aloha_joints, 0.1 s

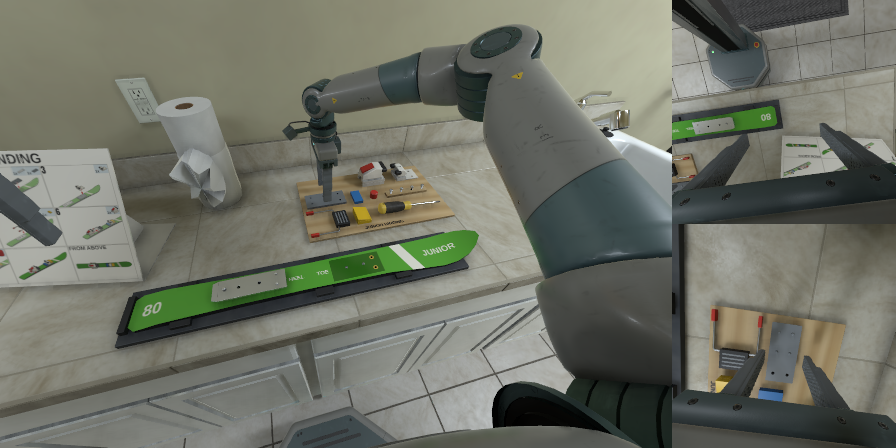R joints 106 18 -121 73 -67 71 -43, 722 -125 53, 0 0 -100, 100 0 0, 68. L joints 123 67 -92 120 -64 108 -123, 438 375 274, 0 0 -100, 0 100 0, 128. Torso joints 712. Base. Head -14 46. Camera 134 -17 524, 67 -16 -72, -23 -97 0
[2.142, 1.172, -1.599, 2.094, -1.118, 1.881, -2.150, 1.00, 1.849, 0.310, -2.107, 1.274, -1.167, 1.233, -0.750, 0.53, 0.712, 0.000, 0.000, 0.000, -0.237, 0.803]

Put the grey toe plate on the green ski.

[2.142, 1.172, -1.599, 2.094, -1.118, 1.881, -2.150, 1.00, 1.821, 0.310, -2.116, 1.279, -1.187, 1.204, -0.741, 0.53, 0.712, 0.000, 0.000, 0.000, -0.236, 0.800]
